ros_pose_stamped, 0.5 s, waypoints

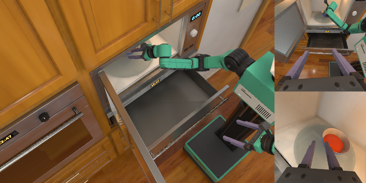R 388 -635 1212, 39 -73 -55, -81 -56 17, 32. L 377 33 1403, 9 -75 -66, -99 -14 2, 80. Camera 849 76 2362, -26 -39 -88, -79 61 -4
right_pose: {position: {x: 0.3878, y: -0.6349, z: 1.2123}, orientation: {x: 0.800, y: -0.370, z: 0.378, w: 0.283}}
right_gripper: {position: 0.0318}
left_pose: {position: {x: 0.3772, y: 0.0327, z: 1.4027}, orientation: {x: 0.688, y: -0.595, z: 0.307, w: 0.279}}
left_gripper: {position: 0.0800}

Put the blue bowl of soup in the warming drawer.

right_pose: {position: {x: 0.3863, y: -0.6483, z: 1.2131}, orientation: {x: 0.800, y: -0.369, z: 0.378, w: 0.285}}
left_pose: {position: {x: 0.3775, y: 0.0330, z: 1.4027}, orientation: {x: 0.689, y: -0.595, z: 0.307, w: 0.278}}
